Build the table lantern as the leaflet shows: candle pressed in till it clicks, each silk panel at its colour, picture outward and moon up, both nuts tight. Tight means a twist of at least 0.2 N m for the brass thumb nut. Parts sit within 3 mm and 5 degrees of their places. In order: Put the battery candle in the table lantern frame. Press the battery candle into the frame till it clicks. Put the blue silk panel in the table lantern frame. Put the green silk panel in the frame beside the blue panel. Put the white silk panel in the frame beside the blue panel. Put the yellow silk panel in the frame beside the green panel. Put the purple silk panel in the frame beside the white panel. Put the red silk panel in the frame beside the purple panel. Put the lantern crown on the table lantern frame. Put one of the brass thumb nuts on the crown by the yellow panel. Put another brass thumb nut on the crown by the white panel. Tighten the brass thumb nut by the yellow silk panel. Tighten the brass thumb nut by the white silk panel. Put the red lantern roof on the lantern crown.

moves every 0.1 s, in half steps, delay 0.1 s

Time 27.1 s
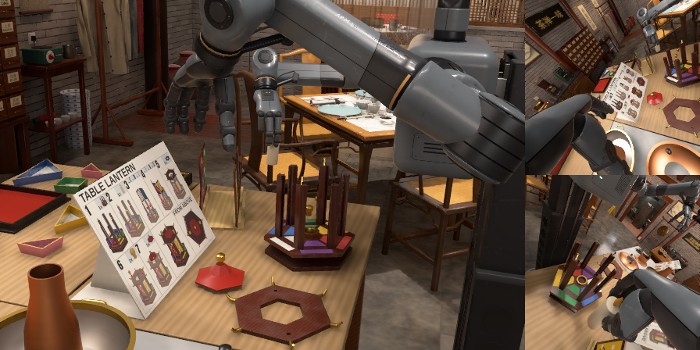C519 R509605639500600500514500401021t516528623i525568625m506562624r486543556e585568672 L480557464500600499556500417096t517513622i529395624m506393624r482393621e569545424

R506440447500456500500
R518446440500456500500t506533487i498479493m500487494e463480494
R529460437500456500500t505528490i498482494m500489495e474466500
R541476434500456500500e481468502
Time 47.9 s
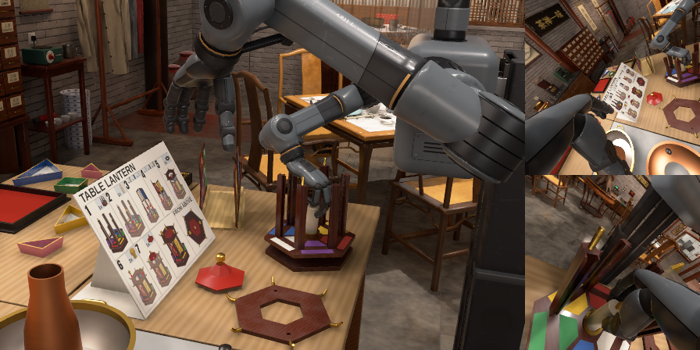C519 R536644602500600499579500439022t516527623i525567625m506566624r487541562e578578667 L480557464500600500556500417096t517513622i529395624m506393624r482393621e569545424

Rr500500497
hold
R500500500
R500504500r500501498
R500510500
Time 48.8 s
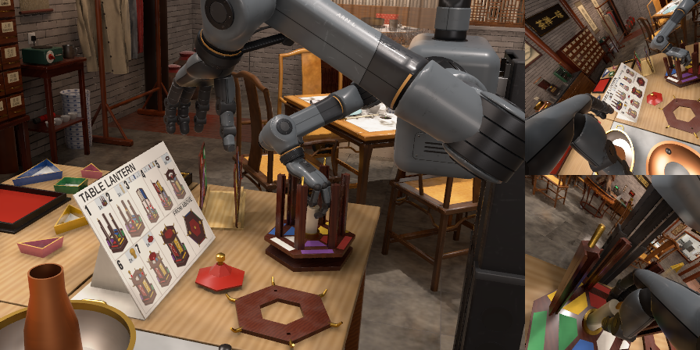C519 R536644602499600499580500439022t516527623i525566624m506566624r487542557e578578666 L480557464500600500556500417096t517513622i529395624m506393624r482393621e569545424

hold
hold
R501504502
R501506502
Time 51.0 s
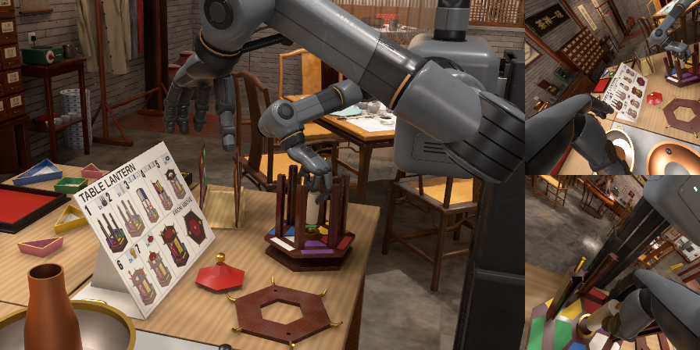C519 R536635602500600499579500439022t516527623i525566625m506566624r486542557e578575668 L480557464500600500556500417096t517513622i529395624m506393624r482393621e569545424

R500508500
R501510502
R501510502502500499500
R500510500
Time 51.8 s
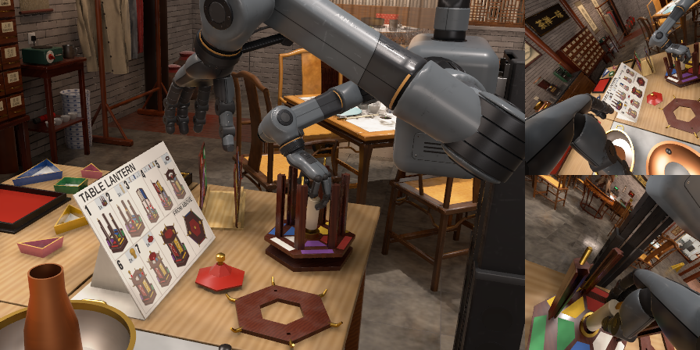C519 R536639602500600500579500439022t516527623i525566625m506566624r486542557e578576667 L480557464500600500556500417096t517513622i529395624m506393624r482393621e569545424

R500512500
R500512500
R500510500
R500510500
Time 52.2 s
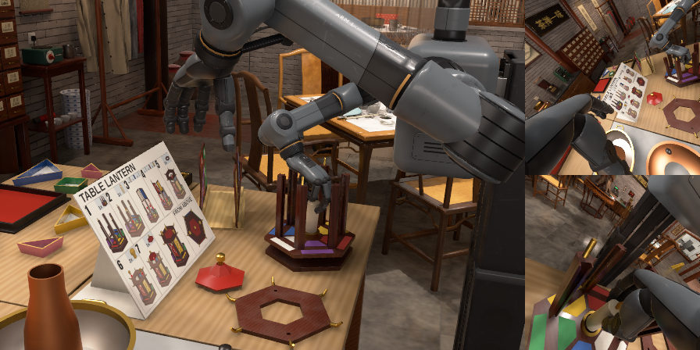C519 R536641602500600500579500439022t516527623i525566625m506566624r486542557e578577667 L480557464500600500556500417096t517513622i529395624m506393624r482393621e569545424

R502512499
R502512499
R500510500
R500510500
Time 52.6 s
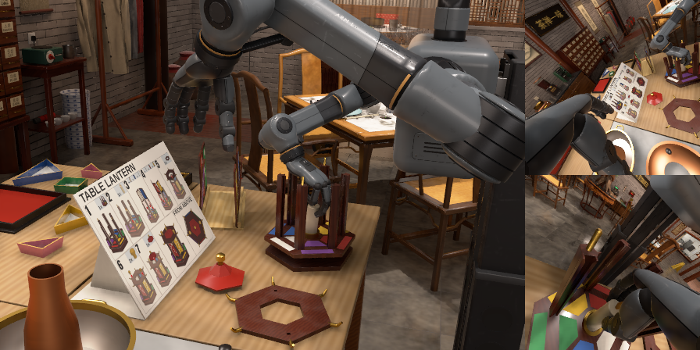C519 R536644602500600500579500439022t516527623i525566625m506566624r486542557e578578666 L480557464500600500556500417096t517513622i529395624m506393624r482393621e569545424

R501514502
R501518502
R501520502
R501526502
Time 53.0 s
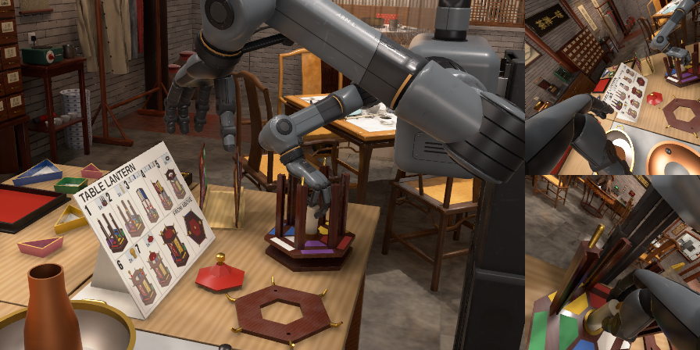C519 R536644602500600500580500439022t516527623i525566624m506566624r486542557e578578666 L480557464500600500556500417096t517513622i529395624m506393624r482393621e569545424

R501530502
R503534501
R503538501
R499498498
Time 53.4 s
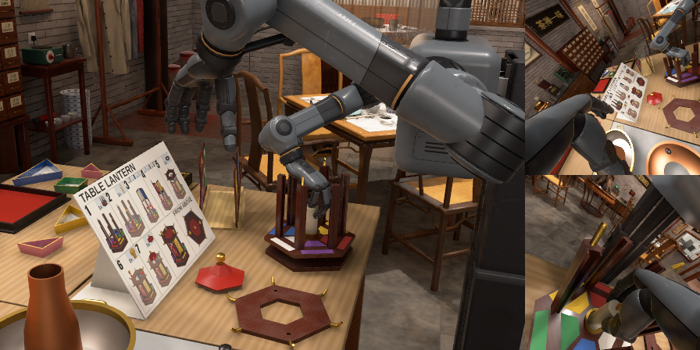C519 R536645602499600500579501439022t516525623i525564624m506564623r486542557e578579666 L481557464500600500555500417096t517513622i529395624m506393624r482393621e569545424

Rt505541483i499483494m500484494r500501500
hold
hold
hold
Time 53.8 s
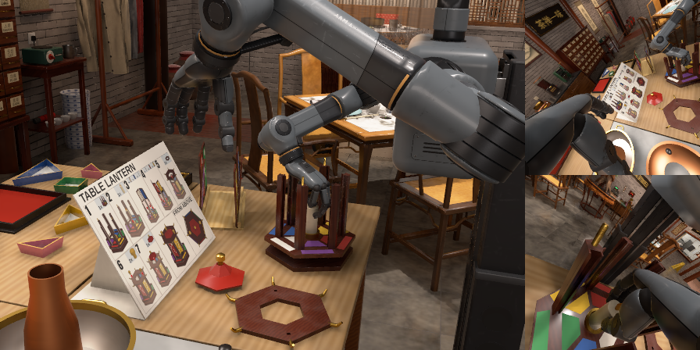C519 R535645603500600500579500439022t516525623i525565624m506564623r486543557e578578666 L480557465500600499556499417096t517513622i529395624m506393624r482393621e569545424

hold
R503498497
R503496497
R503494497
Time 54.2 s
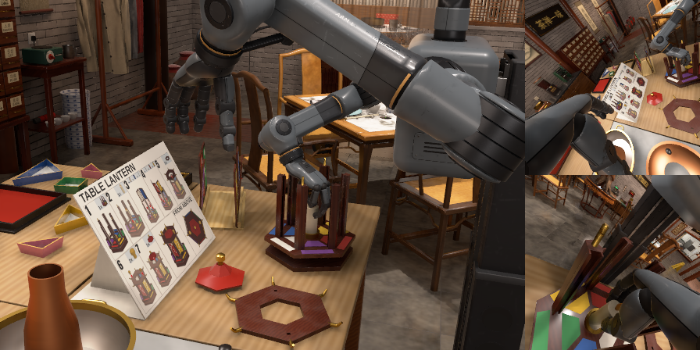C519 R536645603500600500579500439022t516525623i525564624m506564623r486543557e578578666 L480557464500600499556499417096t517513622i529395624m506393624r482393621e569545424

R503492497
R502498499
R503498497
R503498497
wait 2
Ri499482493m500482492
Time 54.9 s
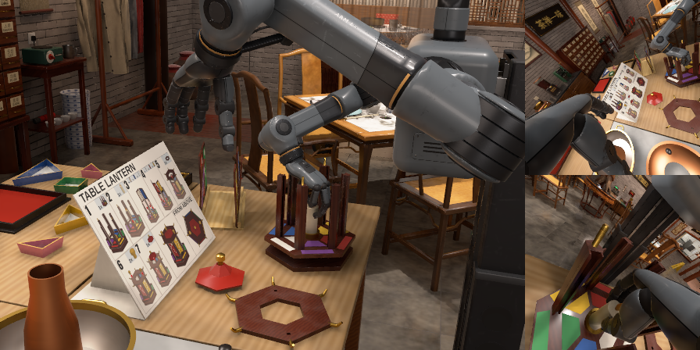C519 R536645603500600500579500439023t516525624i525564624m506564624r486543557e578578666 L480557464500600499556499417096t517513622i529395624m506393624r482393621e569545424

Rt504533488i499485495m500486494
Rt501513497i500494498m500494498
R503496497t500499500i500501500m500501500
hold
R501496497t500500499i500502500m500502500
Rt500500499i500503500m500503500
R502492499t500497499i501505500m500505500r500499501
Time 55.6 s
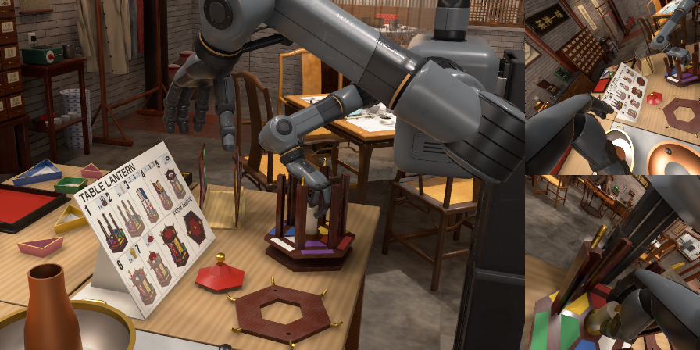C519 R536644602500600500579500439028t516521624i525566624m506566624r486543557e578578666 L480557464500600499556500417096t517513622i529395624m506393624r482393621e569545424

R502478499t500495500i501508501m500508501r500499505
R500458500t501496500r500497506
R499424503t501499500i500504500r500498507
R499390503t501501500m500502500r500499505
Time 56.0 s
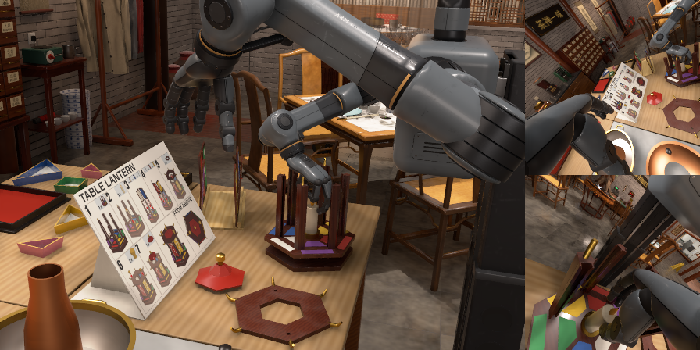C519 R536638602500600500579500439041t516516623i526574625m506574625r487541562e578574668 L480557464500600500556500417096t517513622i529395624m506393624r482393621e569545424

R498372501t500502500
R500366500r500500502
R500364500
R500366500
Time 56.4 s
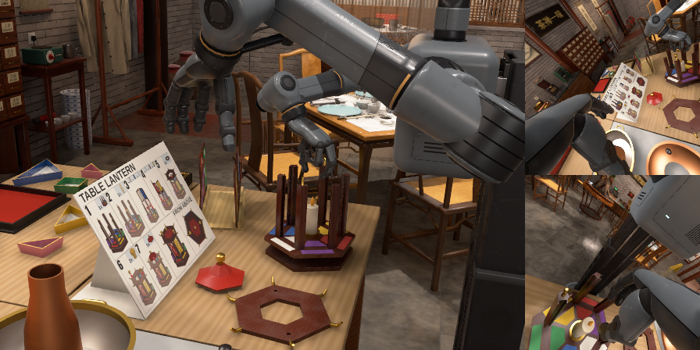C519 R536610602499600500580501439040t517518623i526575625m506575624r487540566e577564671 L480557464500600500556500417096t517513622i529395624m506393624r482393621e569545424

R500376500
R498394501
R499428503
R501464502
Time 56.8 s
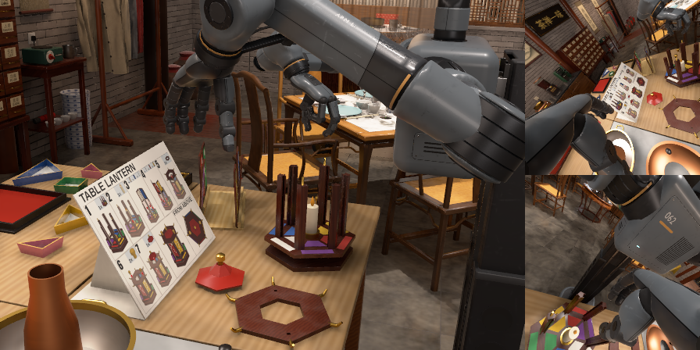C519 R536585602499600500580500440040t517518623i526575625m506575624r487540567e574556672 L480557464500600500556500417096t517513622i529395624m506393624r482393621e569545424

R500486500
hold
hold
hold
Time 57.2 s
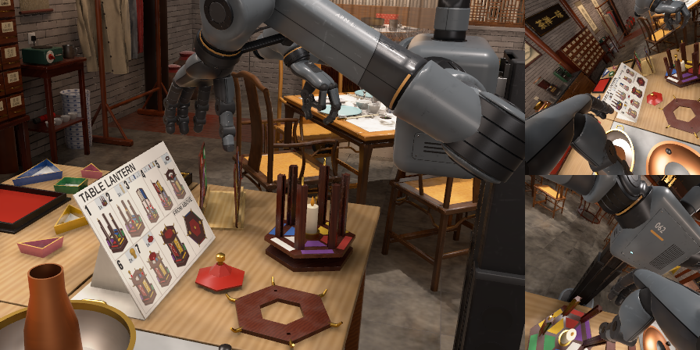C519 R536582602500600500580500439040t517518623i526575625m506575624r487540567e573555671 L480557464500600500556500417096t517513622i529395624m506393624r482393621e569545424

hold
R501500497497500499500
R502498490490500498500
R502496484483502496500e508500503
R501492478476502495500e511500504
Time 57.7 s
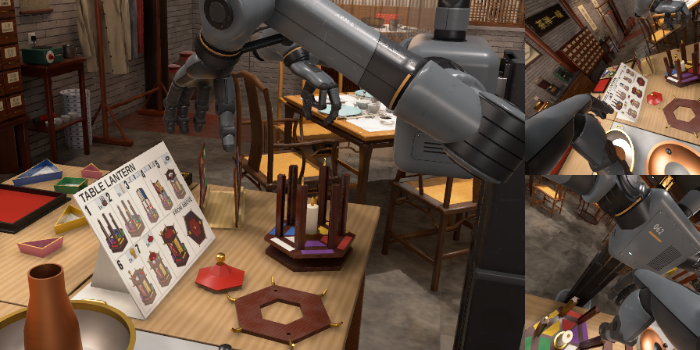C519 R536582600502600493579495439040t517518623i526575625m506575624r487540567e574556672 L480557464500600500556500417096t517513622i529395624m506393624r482393621e569545424

R501486471467504495500e512504503
R500482465460506493500e518506505
R494478461456510493500e518502505
R487470460449514494500e523500508
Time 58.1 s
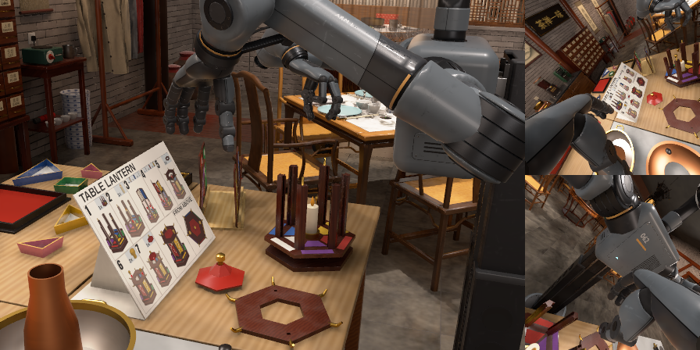C519 R536578592505594466576474440040t517518623i526575625m506575624r487540567e577556673 L480557464500600500556500417096t517513622i529395624m506393624r482393621e569545424

R475462463445520493500e525504507
R462458468443528494500e527506506
R447456477442536492500e532504508
R430456489442546492500e534506507
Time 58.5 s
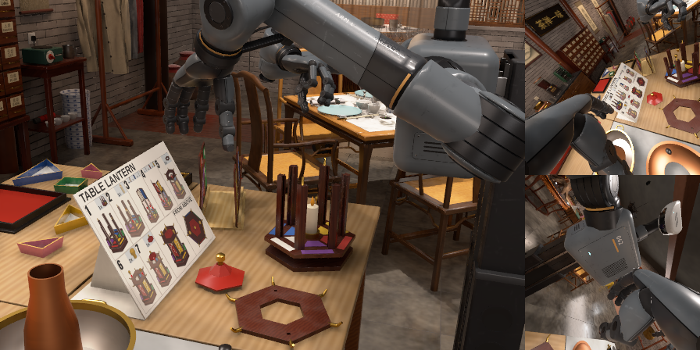C519 R528568583499572431562446443040t517518623i526575625m506575624r487540567e582557674 L480557464500600500556500417096t517513622i529395624m506393624r482393621e570545424

R413460505447554493500e534502507
R395472528452564490500e535500506
R373486555457574486500e535498506
R350496587469586483500e528492505
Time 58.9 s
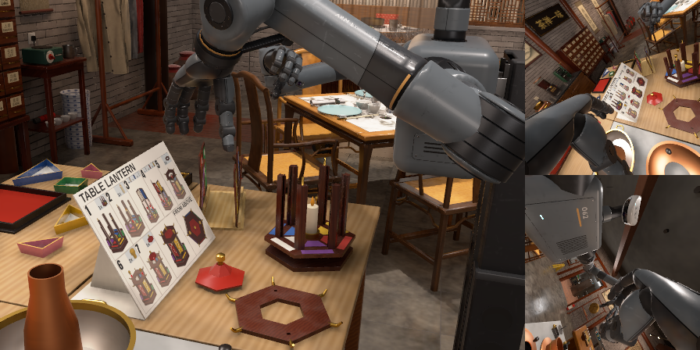C519 R504560588468545417531422446040t517518623i526575625m506575624r487540567e589557675 L480557464500600500556500417096t517513622i529395624m506393624r482393621e569545424

R337504621480592478500e526492504
R341514652488594472500e523494503
R362526669493592468500e519492503
R386526674500586470500e514488503
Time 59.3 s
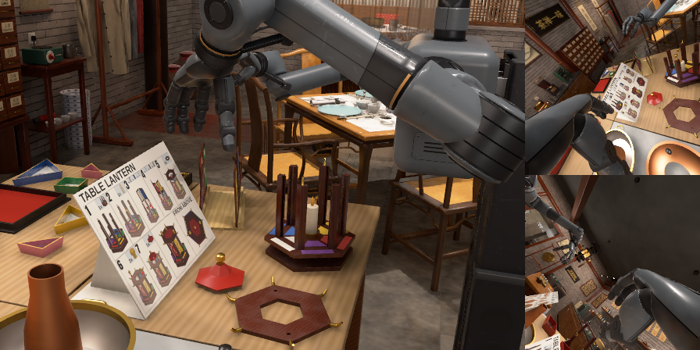C519 R470563619430548447478415451040t517518623i526575625m506575624r487540567e592555676 L480557464500600500556500417096t517513622i529395624m506393624r482393621e569545424

R411516667507578471500e507494501
R433506658511570471500e500500500
R455506648511562469500e500500500
R476508637509554466500e496500500
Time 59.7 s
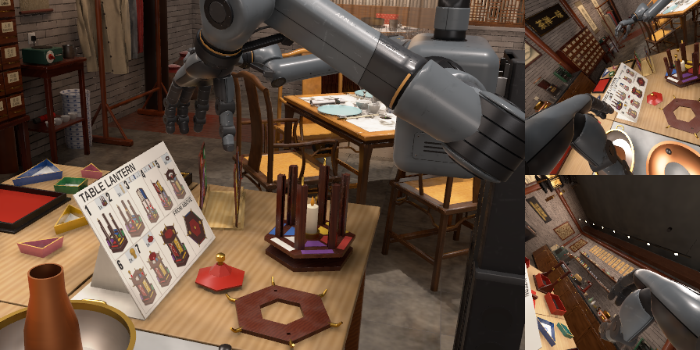C519 R455567655426566488439427468040t517518623i526575625m506575624r487540567e593552676 L480557464500600499556500417096t517513622i529395624m506393624r482393621e569545424

R497514623506546463500e496502500
R513516606505540461500e497504499
R526520589501532458500e497500499
R535518572498524460500e496496500
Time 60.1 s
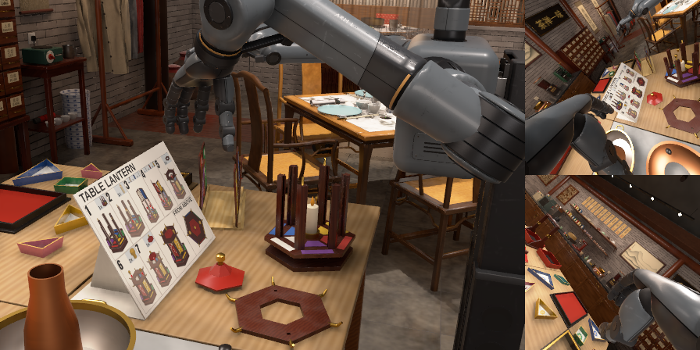C519 R457572678448585509415449488040t517518623i526575625m506575624r487540567e592552676 L480557464500600499556500417096t517513622i529395624m506393624r482393621e569545424

R541518554496518460500e496496500
R545518539494514461500e496494500
R546514526493508464500e497498499
R546510515493502468500e494494501
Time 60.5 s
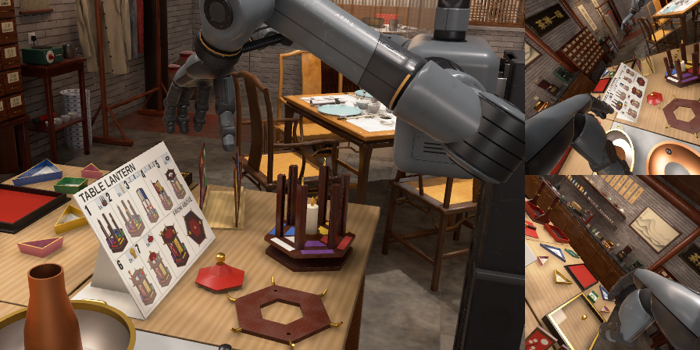C519 R468576687475596508403475499040t517518623i526575625m506575624r487540567e591551676 L480557464500600500556500417096t517513622i529395624m506393624r482393621e569545424

R543508510492500471500e496496500
R539502505493498475500e496496500
R535502500493498479500e494498501
R528500499495498483500e496500500
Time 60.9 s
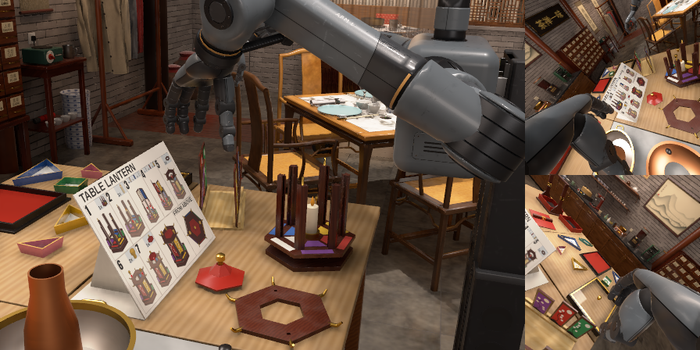C519 R477578688493600503400493499040t517518623i526575625m506575624r487540567e591550676 L480557464500600499556500417096t517513622i529395624m506393624r482393621e569545424

R522498499494498487500
R513498499496496491500
R506500499
hold
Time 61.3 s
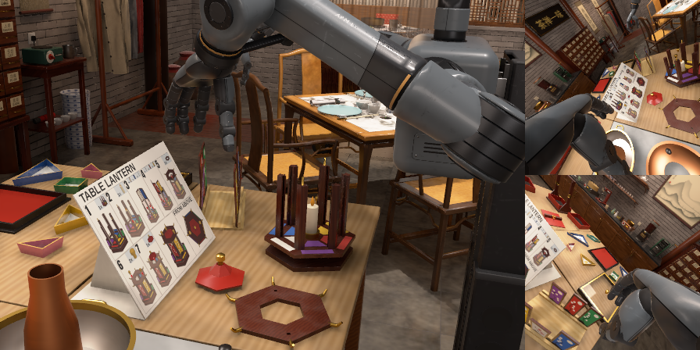C519 R480577688500600500400500497040t517518623i526575625m506575624r487540567e590550676 L480557464500600500556500417096t517513622i529395624m506393624r482393621e569545424

hold
hold
R502506499t500504500i500496500m500496500
R502518499i500495500m500495500
R500548500t500504500m500495500
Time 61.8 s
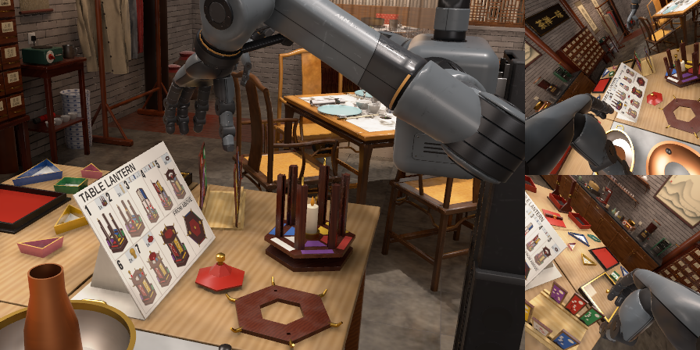C519 R481579688500600500400500497034t517521623i526572625m506572624r487540567e591551676 L480557464500600500556500417096t517513622i529395624m506393624r482393621e569545424

R500582500t500503500i500497500
R500614500t501508499i500496499m500496499r500500499
R500630500t500500501i500499500m500499500r500501500
R502634499t500504500i500498500m500497500r500500499
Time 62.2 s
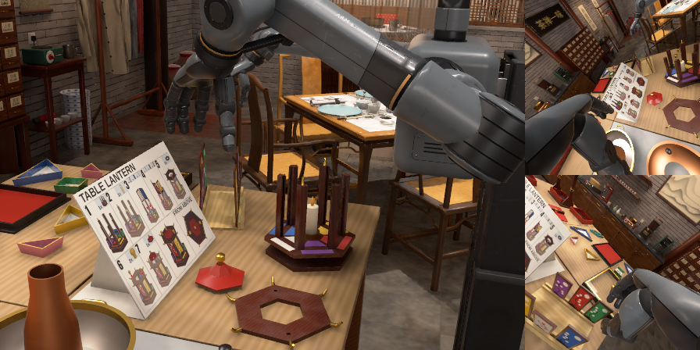C519 R480601688500600500400500497025t517526623i525568624m506568624r487540566e592559676 L480557464500600500556500417096t517513622i529395624m506393624r482393621e569545424

R501624497t500498501i500501501m500501501r500500501
R501594497t500499500
R501560497i500501500m500502500
R500528500
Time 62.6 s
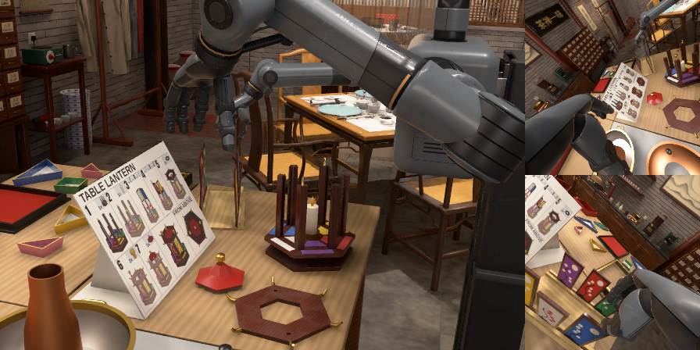C519 R481622688500600500400500497027t517525624i526569625m506569625r487540567e592567674 L480557464500600499556500417096t517513622i529395624m506393624r482393621e569545424

hold
hold
hold
hold
R508512499500506500500
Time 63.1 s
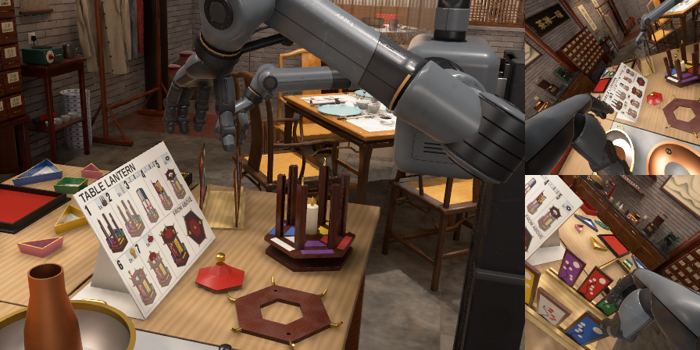C519 R480623688500600500400500497028t517524624i526569625m506569625r487540567e592568674 L480557464500600500556500417096t517513622i529395624m506393624r482393621e569545424

R515526495500508500500
R517538495500508500500e517506499
R514538496e513506499
R508532499500502500500
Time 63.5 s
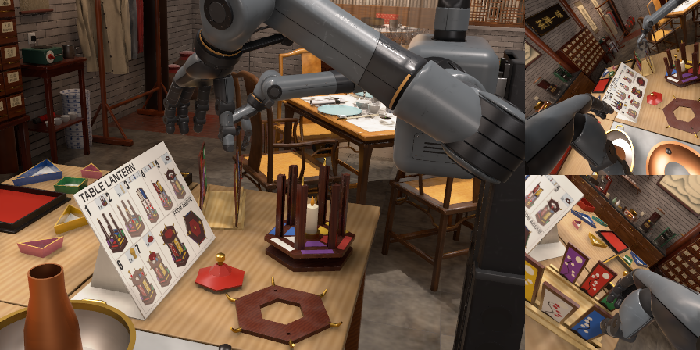C519 R484630687500600500400500502028t517524624i526569625m506569625r487540567e595569674 L480557464500600500556500417096t517513622i529395624m506393624r482393621e569545424

R502522499
R500512500
hold
hold
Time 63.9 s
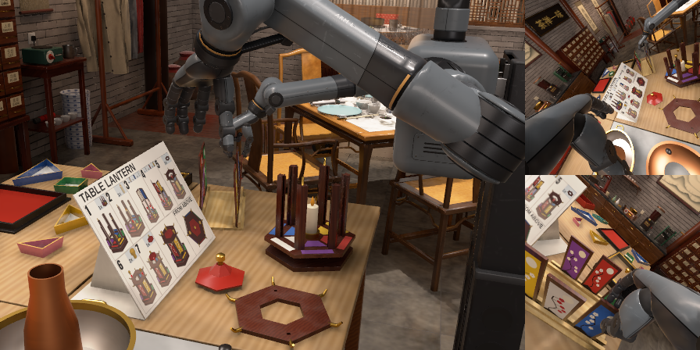C519 R484633687500600500400500502028t517524624i526569625m506569625r487540567e595570673 L480557464500600500556500417096t517513622i529395624m506393624r482393621e569545424

Rt500503500i500498500m500497500
Rt500506500i500495500m500495500
Rm500495500
Rt500505500i500495500m500495500
Rt500504500i500495500m500495500
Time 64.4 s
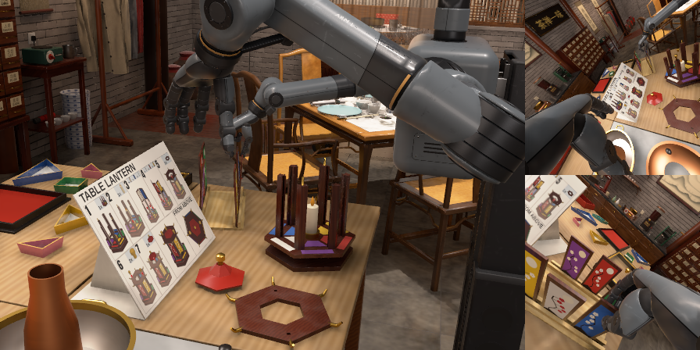C519 R484633687500600500400500502016t517530624i525564625m506563625r487540567e595570673 L480557464500600500556500417096t517513622i529395624m506393624r482393621e569545424

Rt500504500i500495500m500495500
Rt500504500i500495500m500495500
Rt500504500i500495500m500495500
Rt500505500i500495500m500495500
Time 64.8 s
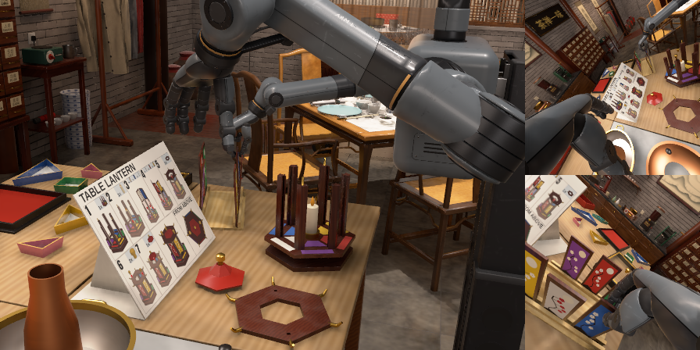C519 R484633687500600500400500502005t517535624i524558625m506557625r487540567e595570673 L480557464500600500556500417096t517513622i529395624m506393624r482393621e569545424

Rt500505500i499495500m500495500
Rt500506498i500497499m500497498r500500499
Rt502521491i499491495m500491494r500500497
Rt505533482i499484492m500485490
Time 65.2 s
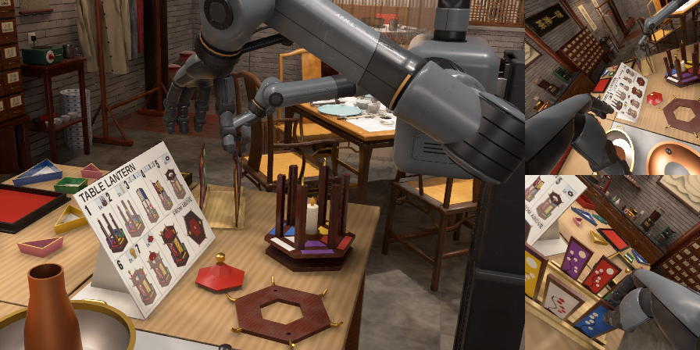C519 R484633687500600500400500502000t517538623i524555624m506555624r487540566e595570673 L480557464500600500556500417096t517513622i529395624m506393624r482393621e569545424

Rt506536480i499482491m500482490r500500497
Ri498481491m500482490r500500497
Rt506534481r500500497
R501496497r500500497
R502480499r500500497
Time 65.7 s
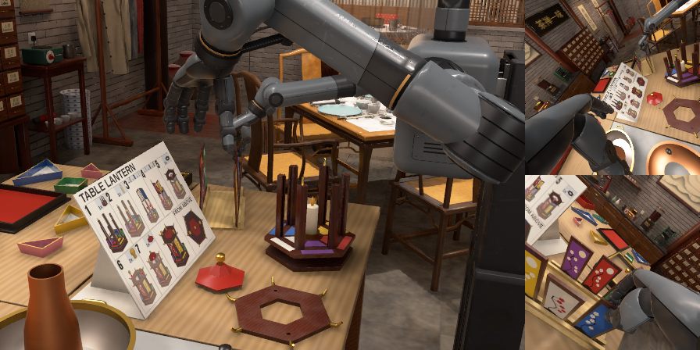C519 R484633687500600500400500502000t516540623i524555624m506555624r487541562e595570673 L480557464500600500556500417096t517513622i529395624m506393624r482393621e569545424

R500454500
R500416500r500501497
R500386500498498501500
R499368503498486501500
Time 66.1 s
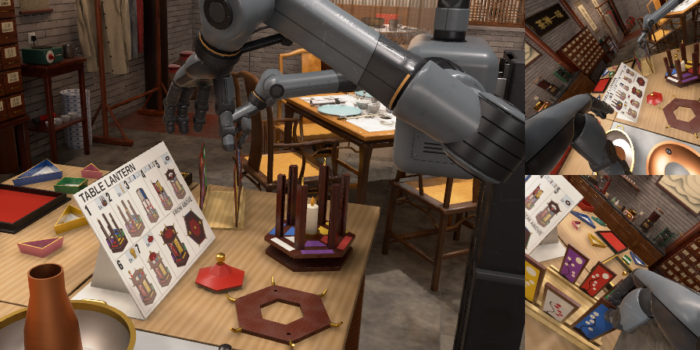C519 R484620687500600500400500502000t517540623i524555624m506554624r487541558e597563675 L480557464500600499556500417096t517513622i529395624m506393624r482393621e569545424

R502364499500470500500r500501499
R507362486500444500500
R514366468498420501500
R527386436496408502500
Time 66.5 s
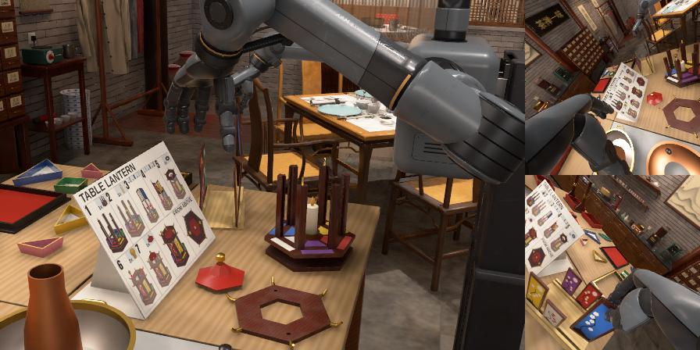C519 R485591685499600500404499472000t517540623i524555624m506554624r486542557e594554676 L480557464500600500556500417096t517513622i529395624m506393624r482393621e569545424

R540412411496402502500
R549448396496400502500
R549478392496402502500e472508495
R548496390494402501500e462514493
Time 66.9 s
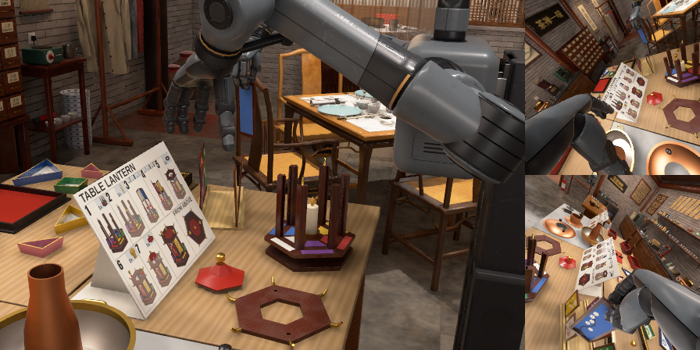C519 R494576666498600498445497416000t517540623i524555624m506554624r486542557e588554676 L480557464500600500556500417096t517513622i529395624m506393624r482393621e569545424

R549500392495402498500e458518490
R549500392495402498500e446516486
R549500392495400498500e449496487
R548500390497402497500e450466489
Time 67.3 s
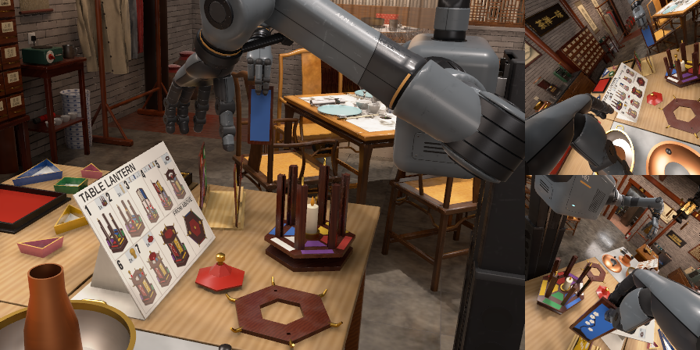C519 R504576643500600495514495401000t517540623i524555624m506554624r486542557e579555673 L480557464500600499556499417096t517513622i529395624m506393624r482393621e569545424

R548500390497402497500e449458487
R548498394496404495500e442460482
R546500399496410495500e437454475
R535502424497432497500e451458478
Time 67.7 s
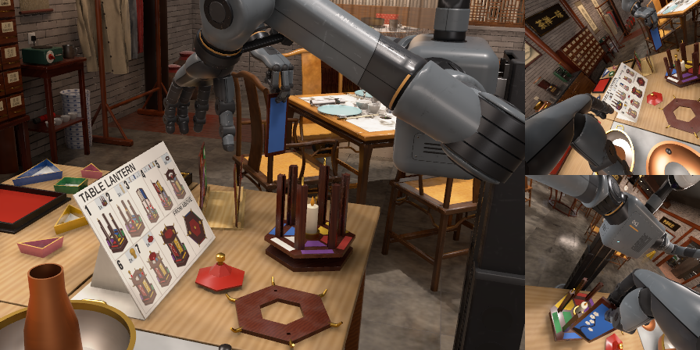C519 R515576620506600495575492434000t517540623i524555624m506554624r486542557e567546669 L480557464500600499556500417096t517513622i529395624m506393624r482393621e569545424

R524500450498456496500e466472482
R512498477499478498500e480486489
R504500494
hold
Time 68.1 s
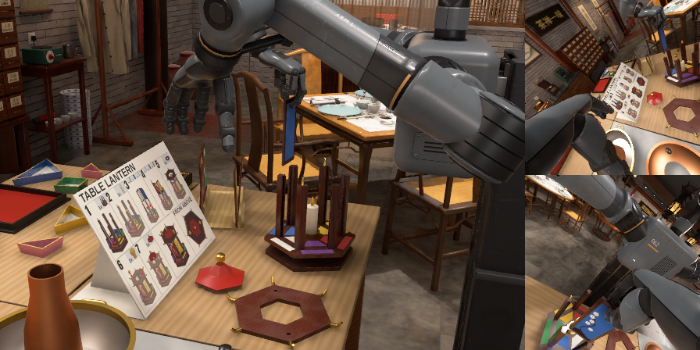C519 R519576611509600497590491458000t517540623i524555624m506554624r486542557e562542667 L480558464500600500556500417096t517513622i529395624m506393624r482393621e570545424

hold
hold
R501502497
R501506497500498500500e500492500
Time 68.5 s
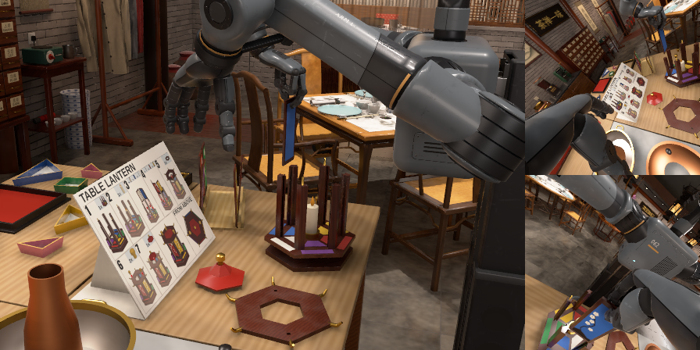C519 R519576611509600497590491458000t517540623i524555624m506554624r486542557e563542667 L480557464500600500556500417096t517513622i529395624m506393624r482393621e569545424

R500508500e502484499
R500508500498498501500e502484499
R500510500498496501500
R498508501
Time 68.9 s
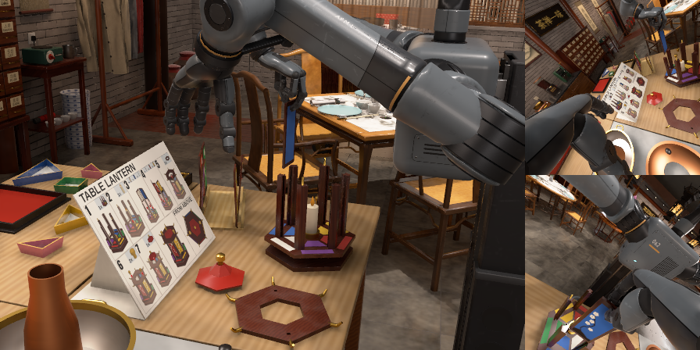C519 R519577611509600496591491460000t517540623i524555624m506554624r486542557e563540667 L480557464500600500556500417096t517513622i529395624m506393624r482393621e569545424

R500512500500498500500
R500510500500498500500t507533482
R500510500
R500508500
